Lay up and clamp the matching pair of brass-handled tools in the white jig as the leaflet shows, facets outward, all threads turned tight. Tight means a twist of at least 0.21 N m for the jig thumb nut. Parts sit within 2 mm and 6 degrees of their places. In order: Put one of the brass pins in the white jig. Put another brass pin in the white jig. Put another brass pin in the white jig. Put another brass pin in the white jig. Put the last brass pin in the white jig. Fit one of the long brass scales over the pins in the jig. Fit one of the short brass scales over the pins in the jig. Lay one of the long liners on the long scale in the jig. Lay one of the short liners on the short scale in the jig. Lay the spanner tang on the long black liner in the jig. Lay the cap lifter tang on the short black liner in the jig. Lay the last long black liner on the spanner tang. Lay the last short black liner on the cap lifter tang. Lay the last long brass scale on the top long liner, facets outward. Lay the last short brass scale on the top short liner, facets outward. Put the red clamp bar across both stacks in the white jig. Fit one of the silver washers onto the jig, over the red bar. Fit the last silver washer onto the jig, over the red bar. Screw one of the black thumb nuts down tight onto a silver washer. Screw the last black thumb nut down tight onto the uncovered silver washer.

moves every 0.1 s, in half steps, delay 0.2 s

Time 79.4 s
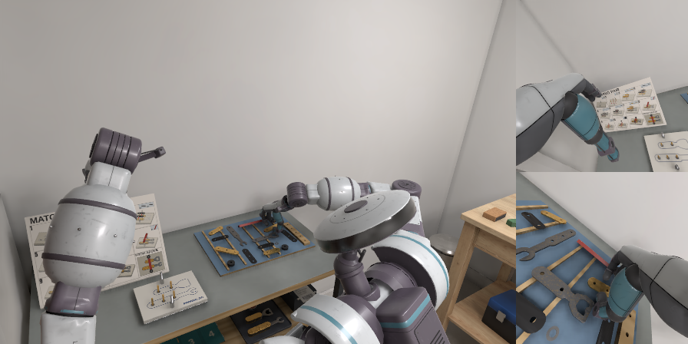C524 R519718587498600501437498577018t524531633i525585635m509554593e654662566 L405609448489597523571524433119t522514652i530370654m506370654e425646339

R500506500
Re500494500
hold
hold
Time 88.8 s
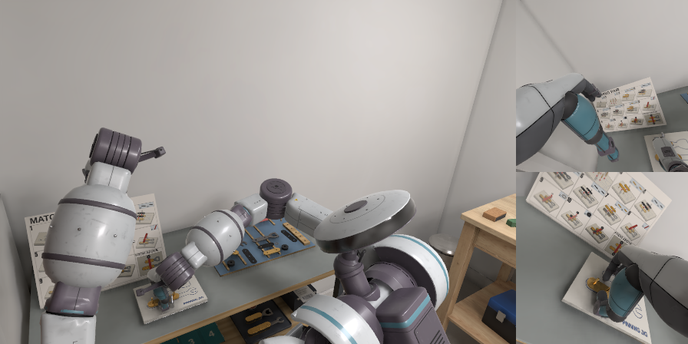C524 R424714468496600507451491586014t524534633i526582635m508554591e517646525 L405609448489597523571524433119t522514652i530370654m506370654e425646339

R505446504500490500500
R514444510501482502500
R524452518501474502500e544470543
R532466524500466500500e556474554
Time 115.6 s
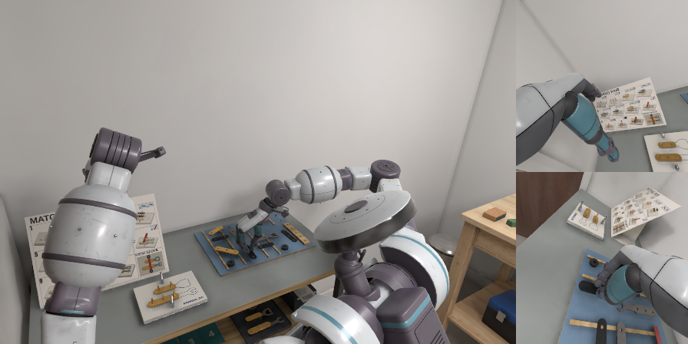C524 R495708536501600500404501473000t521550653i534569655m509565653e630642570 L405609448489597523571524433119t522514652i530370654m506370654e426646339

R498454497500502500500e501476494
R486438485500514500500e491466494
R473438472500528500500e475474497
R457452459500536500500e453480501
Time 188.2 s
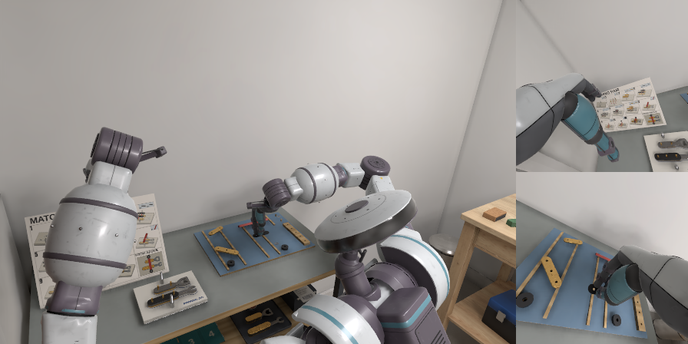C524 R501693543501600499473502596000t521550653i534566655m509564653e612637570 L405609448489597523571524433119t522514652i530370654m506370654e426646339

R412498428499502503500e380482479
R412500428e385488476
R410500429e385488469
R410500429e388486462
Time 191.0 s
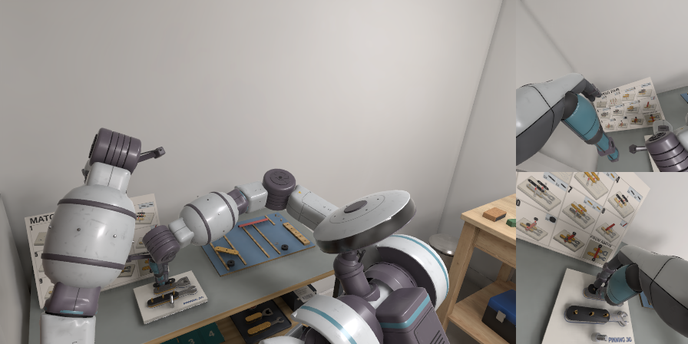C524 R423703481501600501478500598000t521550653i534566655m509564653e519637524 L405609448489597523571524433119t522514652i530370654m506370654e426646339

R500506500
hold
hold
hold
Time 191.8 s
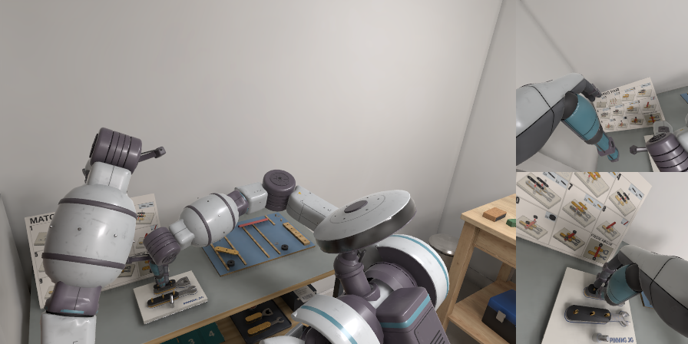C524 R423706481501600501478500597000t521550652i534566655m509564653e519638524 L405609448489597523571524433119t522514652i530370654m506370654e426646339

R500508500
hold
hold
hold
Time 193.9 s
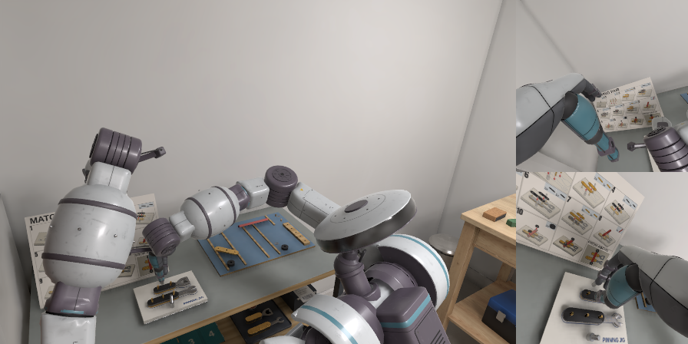C524 R423696481501600501477500597012t521542653i534574655m509575654e520633524 L405609448489597523571524433119t522514652i530370654m506370654e426646339

hold
Rt500498500i500503501m500499499
Rt500487502i499517503m499491493
Rt499468503i497534503m498479471
Rt501458500i494544499m500480451
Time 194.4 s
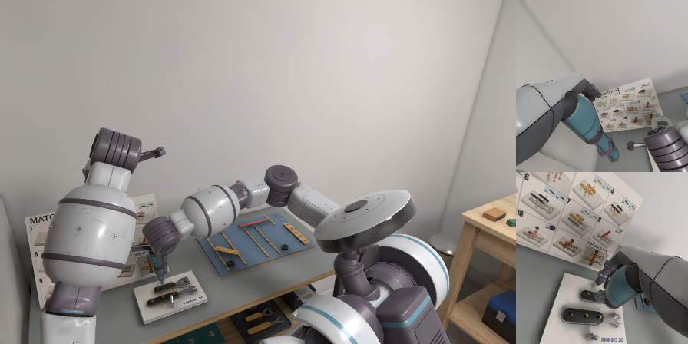C524 R423696481501600501477500597014t521540654i534576655m509574654e520633523 L405609448489597523571524433119t522514652i530370654m506370654e426646339

Rt501460496i491536495m500493453
Rt501474496i491521495m501500473
Ri494508497m501501491
Rm501501496
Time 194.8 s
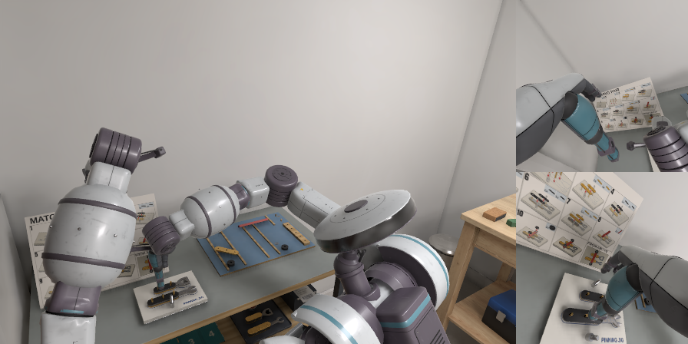C524 R423696481501600501477500597075t522494654i526625655m508553600e520633523 L405609448489597523571524433119t522514652i530370654m506370654e426646339

hold
hold
hold
hold
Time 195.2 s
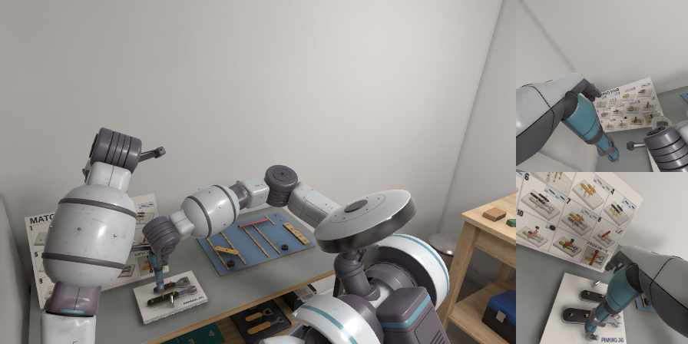C524 R423696481501600501477500597086t522486651i522629653m509555593e520633523 L405609448489597523571524433119t522514652i530370654m506370654e426646339

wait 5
R503480505t500506502i500491502
R510462512t500510502i500488502
R524458530500504500500t500512501i500487501e526472519
R536472546500510500500t500511500i500489500e535474530
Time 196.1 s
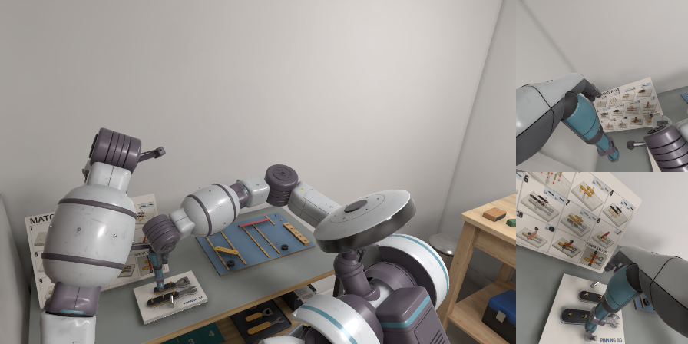C524 R424692482501600501477500597077t522491653i522621655m509555593e522631524 L405609448489597523571524433119t522514652i530370654m506370654e426646339

R544482557500514500500i500490500e547460532
R547492558500514500500i500490498e548460531
R548496560502514499500t499501498i500490492e544474531
R547500558501514497500t499505499i501490487e541490535
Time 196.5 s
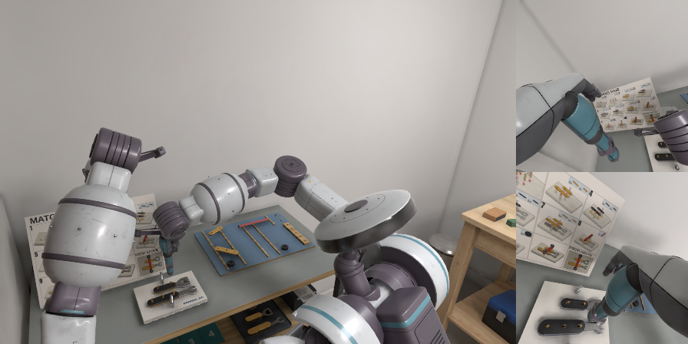C524 R432688493500600501485499599057t522503654i522606654m509555593e531624531 L405609448489597523571524433119t522514652i530370654m506370654e426646339

R546500561501514497500t500508500i503491484
R548500560500514500500t500508498i502491489
R547500558500512500500t501510492i502491494
R547500558502512499500t502511484i500497498e546496535
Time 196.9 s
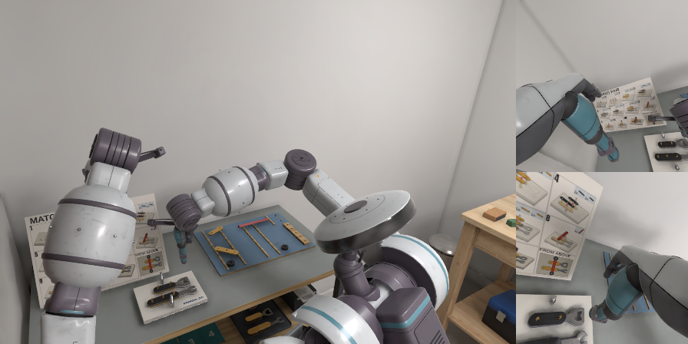C524 R442688505501600501495499600043t522510653i524592637m509555593e540623539 L405609448489597523571524433119t522514652i530370654m506370654e426646339

R547500558502514499500t502511483i500497500e547494532
R547500558502514499500t501510488i500497500e547498532
R547502558501514497500t500509495e545500530
R546500561501514497500t500499502m500500499
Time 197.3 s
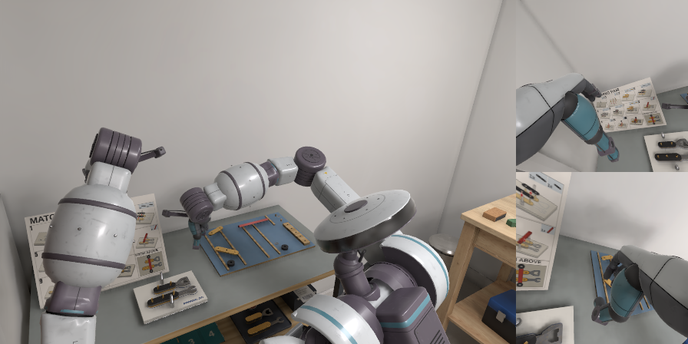C524 R452688518501600502505498600025t524525635i525586635m509555593e550622546 L405609448489597523571524433119t522514652i530370654m506370654e426646339

R546500561500514500500t500499501i500497499m500499496
R547504558500514500500t500497499i500499500m500499500e548500526
R546510556502514499500t500503498i500501500m500500501e546476513
R544520555502512499500t501504499i500501501e544474510
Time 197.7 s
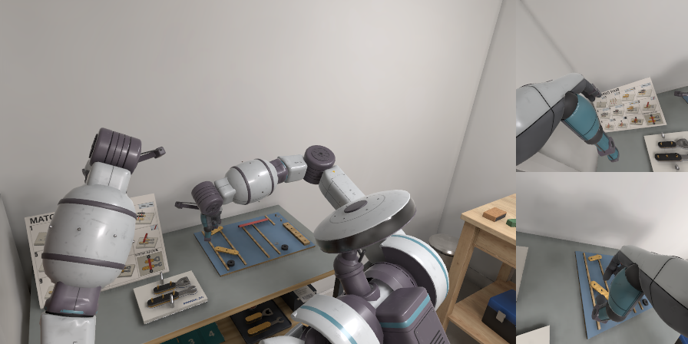C524 R462688530501600501515499599022t524526634i526583635m509554591e560623553 L405609448489597523571524433119t522514652i530370654m506370654e426646339

R536534546502512499500i500498500m500501500e530498514
R528552537502514499500t500501500i500500501m500500501e516522518
R516566521502514499500i500500499e499530513
R507574507500512500500t500502500i500501500e487536509
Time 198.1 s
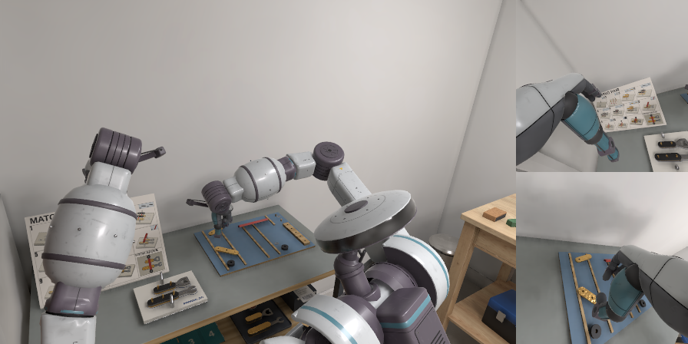C524 R470695540501600502524497597019t524530633i526583635m509555593e567622555 L405609448489597523571524433119t522514652i530370654m506370654e426646339

R500572500500508500500i500501500e480538506
R500564500e484532505
R500546500
R502528499
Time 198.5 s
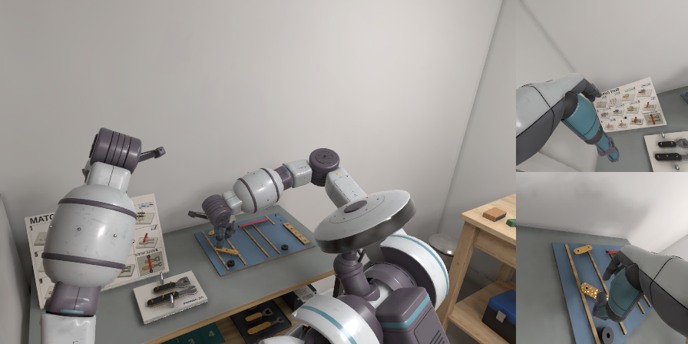C524 R471710542502600502530497595018t524532633i526585635m509554593e564629557 L405609448489597523571524433119t522514652i530370654m506370654e426646339

hold
R500502500
hold
hold
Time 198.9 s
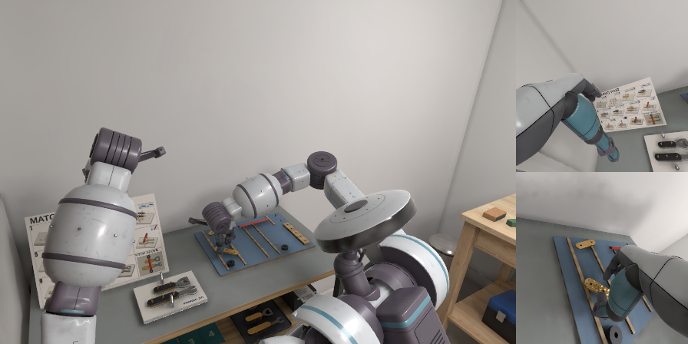C524 R471713541502600502530497595018t524532633i526585635m509554593e563631558 L405609448489597523571524433119t522514652i530370654m506370654e426646339

R501510502500502500500
R501520502
R501524502
R500520500
R500512500
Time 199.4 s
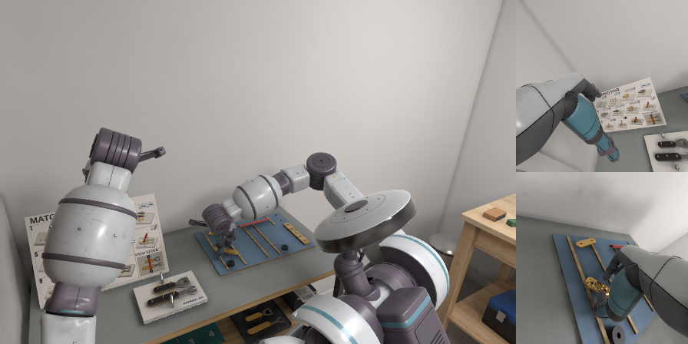C524 R471717542502600502531497595018t524532633i526585635m509554593e563633558 L405609448489597523571524433119t522514652i530370654m506370654e426646339

hold
hold
hold
Rt500501500i500498500
Rt500504500i501495500
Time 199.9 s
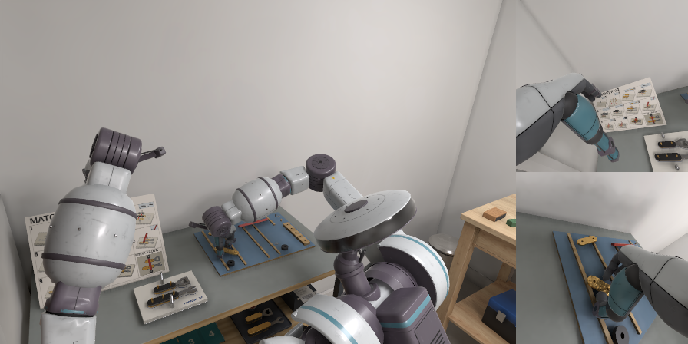C524 R471718542501600502531497595017t524532633i526585635m509554593e563634558 L405609448489597523571524433119t522514652i530370654m506370654e426646339

Rt500504500
Ri501495500
Rt500502500i500495500
Rt500497500i499500500
Rt500503498i500496498m500500498
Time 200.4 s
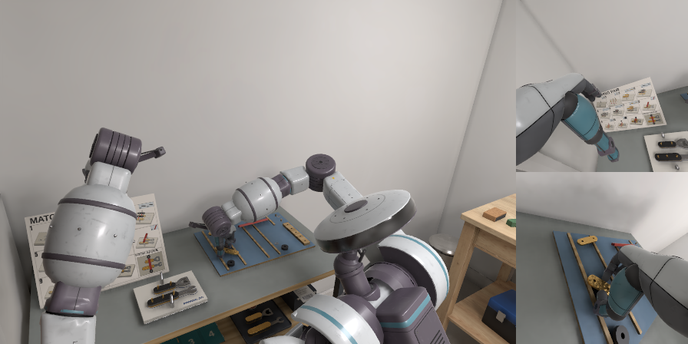C524 R471718542502600502531497595011t524536633i527579635m509554593e563634558 L405609448489597523571524433119t522514652i530370654m506370654e426646339

Rt501509496i502492495m500499496
R500498500t501512495i502488494
R500492500i502490496m500500496
R500484500t501508498i502491497m500500496
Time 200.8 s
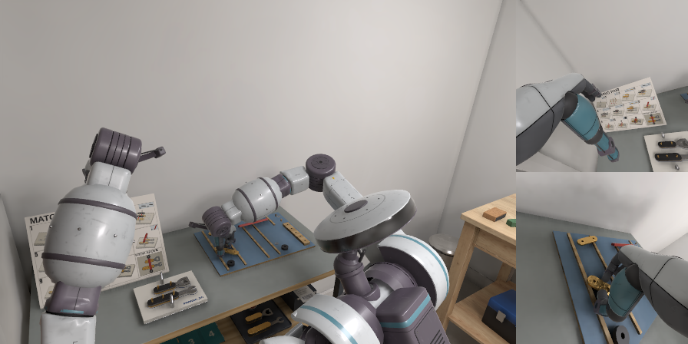C524 R471718542502600502531497595008t524537632i527577634m509554590e563634558 L405609448489597523571524433119t522514652i530370654m506370654e426646339

R500474500t501505498i501494498m500500496e504480495
R500470500t500503499i500497499m500500496
R500478500t500502499i499498500m500501499
hold
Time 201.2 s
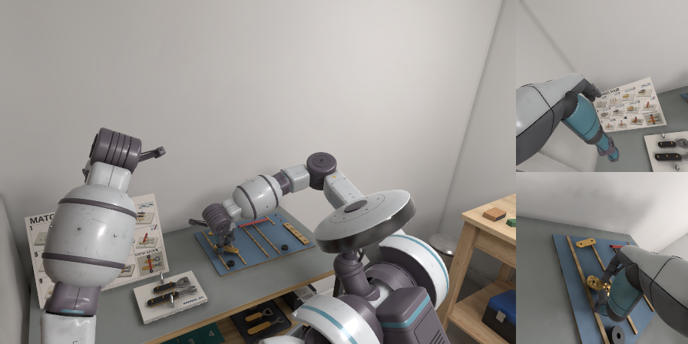C524 R471713542501600502531497595008t524537633i527576634m509554585e563631558 L405609448489597523571524433119t522514652i530370654m506370654e426646339

Rt501504499i501496499m500500502
Rt501505499
R500496500t501506498i501495498
R499476498t501507498i501494498
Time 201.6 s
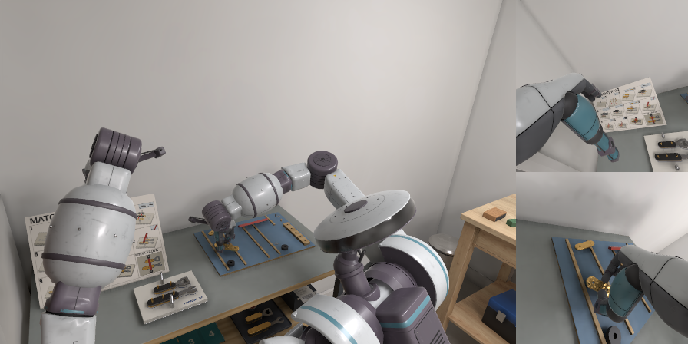C524 R471712542502600502531497595008t524537633i527576635m509554586e564631557 L405609448489597523571524433119t522514652i530370654m506370654e426646339

R496456493502498499500t501507497m500500499
R482440471502488499500t501508497i501493498
R464440444500478500500e477466475
R450456422500474500500t501509496i501493497m500501499e460470466
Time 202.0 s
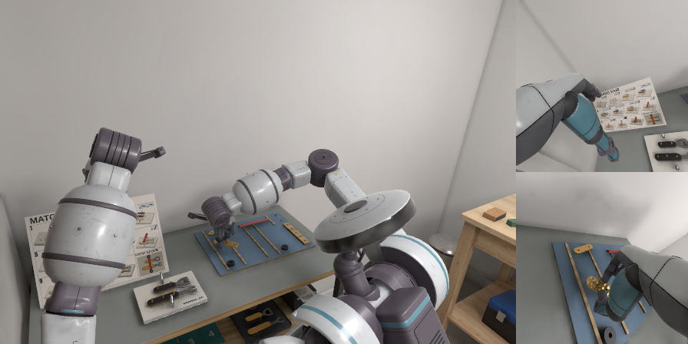C524 R469705540502600503528497596008t524537634i527575635m509554586e563627556 L405609448489597523571524433119t522514652i530370654m506370654e426646339

R442478409500472500500e445482462
R439494404500470500500t501511495i501492496m500500498e439490461
R440498406500470500500e437494457
R440500406500470500500t502512495i502491496m500500498e440498458
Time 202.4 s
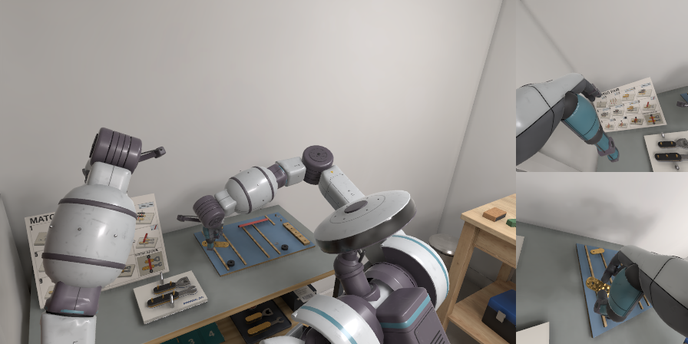C524 R458699521502600504508496600008t524537634i527575636m509555584e553623548 L405609448489597523571524433119t522514652i530370654m506370654e426646339

R440500406497472499500e440500455
R440500406497472499500t503513494i502490495m500501499e442500454
R440500406498470501500e444502453
R440498406501470502500t502514493i501489494m500500498e447500451
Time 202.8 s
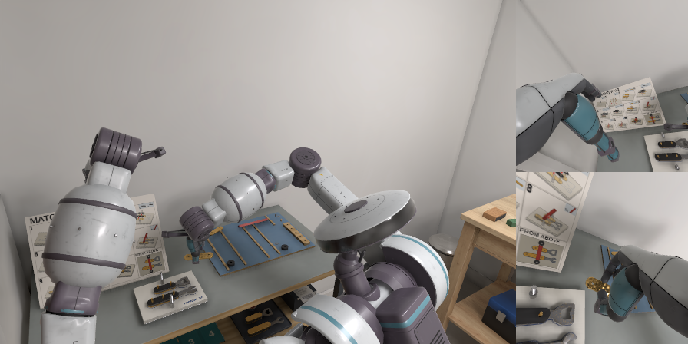C524 R445699501502600503487497599008t524537634i527575635m509555582e540622538 L405609448489597523571524433119t522514652i530370654m506370654e426646339

R440500406498472501500e446506449
R440502406498472501500t503515493i502488495m500500498e448508448
R442508409498472501500t503516492e446532456
R452524424500478500500e448568474
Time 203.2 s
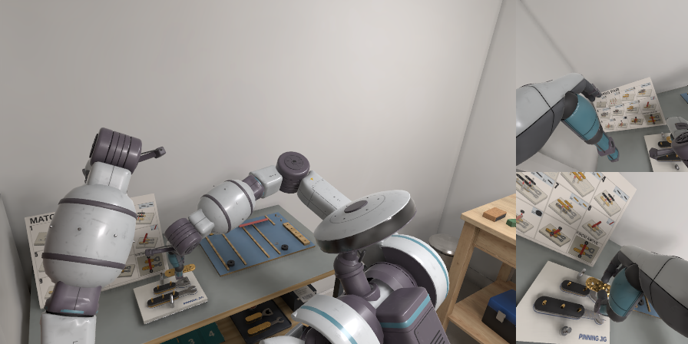C524 R433699481502600503466498594008t524537634i527574634m509555580e528623527 L405609448489597523571524433119t522514652i530370654m506370654e426646339

R464540444498488501500e454588487
R480542472e472570497
R493530493499498503500e489536502
R500512500e499508503
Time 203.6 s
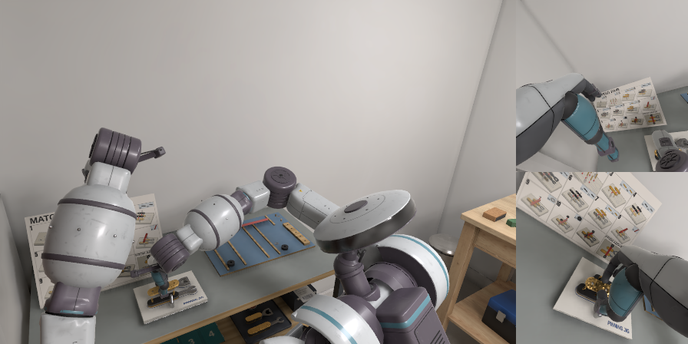C524 R425706469502600503456498590008t524537635i528574635m509555580e518637523 L405609448489597523571524433119t522514652i530370654m506370654e426646339

hold
R502500499
hold
hold
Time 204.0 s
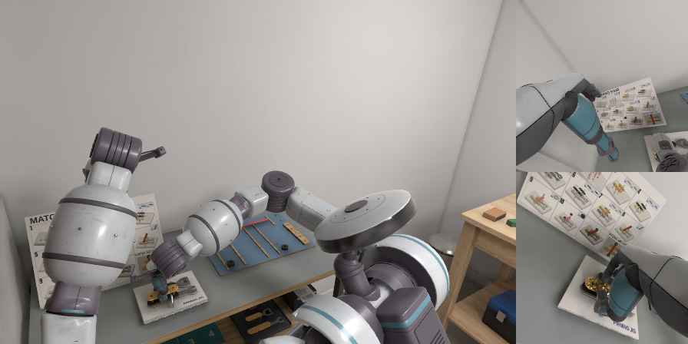C524 R425707468501600503455497590008t524537635i528574635m509555580e518638523 L405609448489597523571524433119t522514652i530370654m506370654e426646339

hold
R501500502491502496500
R500502504483506492500
R500504507479506490500
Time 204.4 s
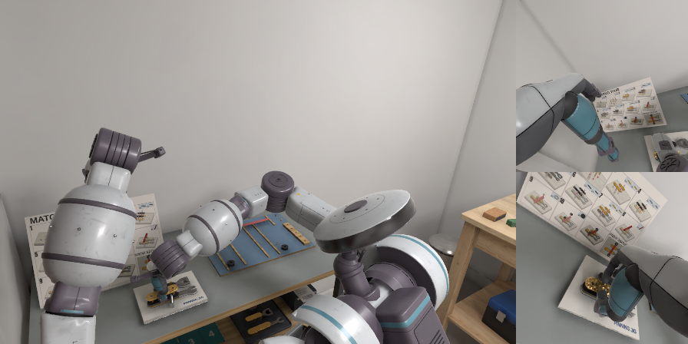C524 R425708468502600501456500590008t524537635i528574635m509555580e518639524 L405609448489597523571524433119t522514652i530370654m506370654e426646339

R500504504479506490500
R499500503487504494500t503517491m500501499
hold
hold
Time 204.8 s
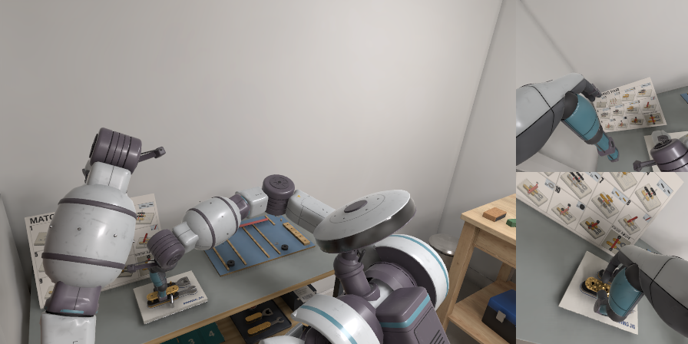C524 R425708469508599487460515591008t524537635i528574635m509556579e519644526 L405609448489597523571524433119t522514652i530370654m506370654e426646339

R501498497500500500500
hold
hold
hold
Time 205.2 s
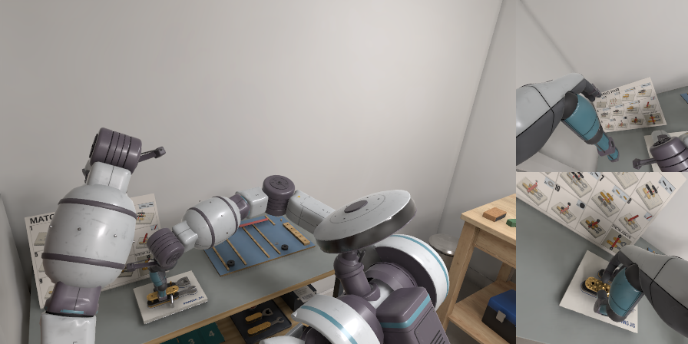C524 R425708469508599487460515591008t524537634i528574635m509556579e519644526 L405609448489597523571524433119t522514652i530370654m506370654e426646339

Ri501489496
hold
hold
R500500500492500495500
R499500498485502491500
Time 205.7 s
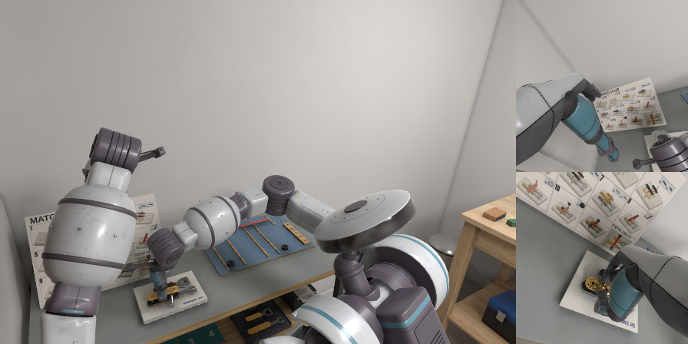C524 R425708469508599487460515591009t524537634i527574635m509556579e519644526 L405609448489597523571524433119t522514652i530370654m506370654e426646339

R500498500488502493500
hold
hold
hold
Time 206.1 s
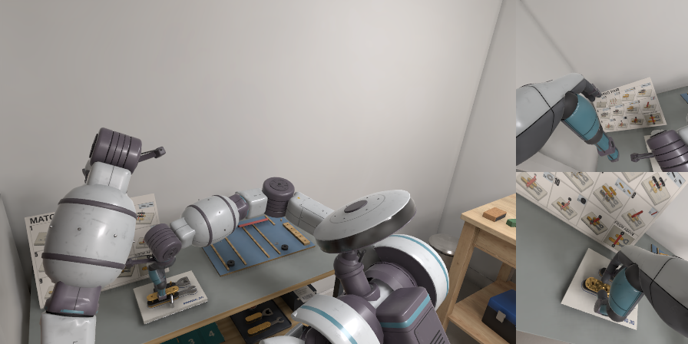C524 R425708468512597480462523589009t524537634i527575635m509556579e519646527 L405609448489597523571524433119t522514652i530370654m506370654e426646339

R498500501499498503500
R498502501
R498504501499498503500
Rt505517491i502489496
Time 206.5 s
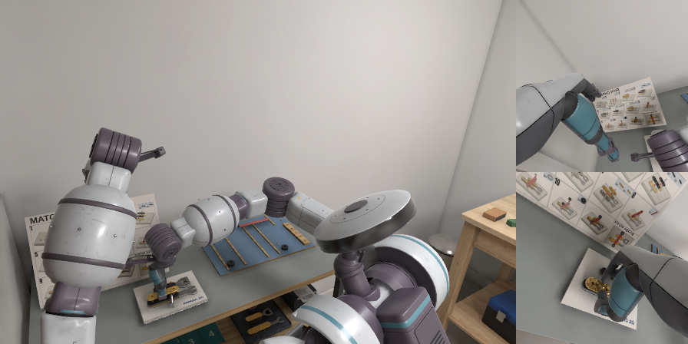C524 R425708468511597480461523589009t524537634i527575635m509556579e520646528 L405609448489597523571524433119t522514652i530370654m506370654e426646339

R500504500
R502504499
R500506500
R500506500t500515493i502485492
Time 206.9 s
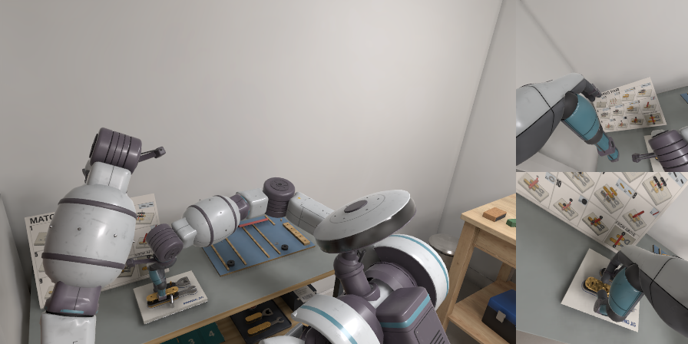C524 R425709468510597480460522589009t525537634i527575636m509556579e520647528 L405609448489597523571524433119t522514652i530370654m506370654e426646339

R501506497t498505500i502489494
hold
hold
Rt499504500i502488494
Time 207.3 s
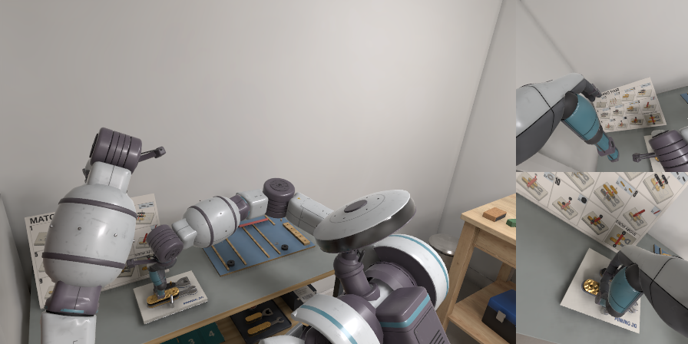C524 R425710469510597480460522589000t527552627i528568634m509556579e520647528 L405609448489597523571524433119t522514652i530370654m506370654e426646339

hold
Rt499504500
Rt499505499i500488493
R503496493i499487493
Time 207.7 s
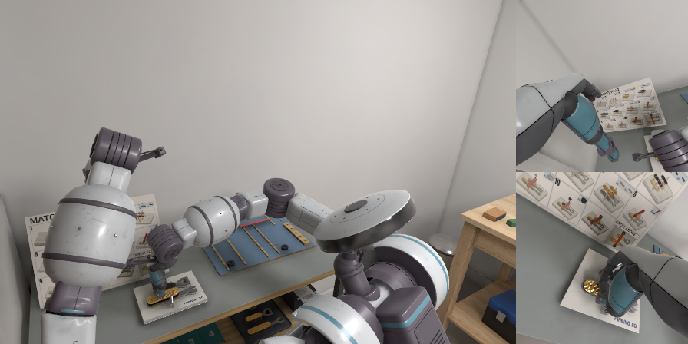C524 R424709469510597480460522589000t527552628i531568635m509556579e520647528 L405609448489597523571524433119t522514652i530370654m506370654e426646339

R501490494e501488497
R501490494t499506499
Ri500487493
Rt501508497
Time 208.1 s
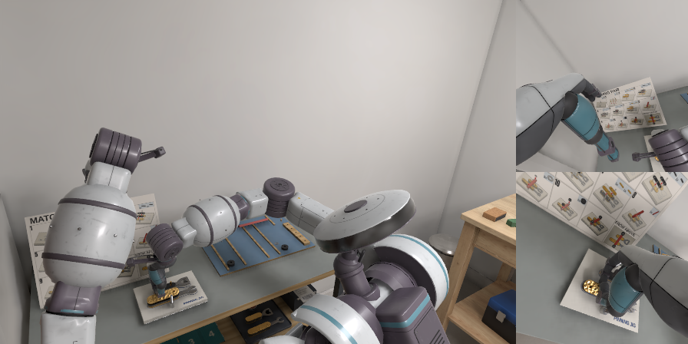C524 R424708469510597480460523589000t526552629i530566635m509556579e520646528 L405609448489597523571524433119t522514652i530370654m506370654e426646339

Rt501509496i501489493
R500500500t501511496i501489494
R498488501
R498472501503500501500t502511495
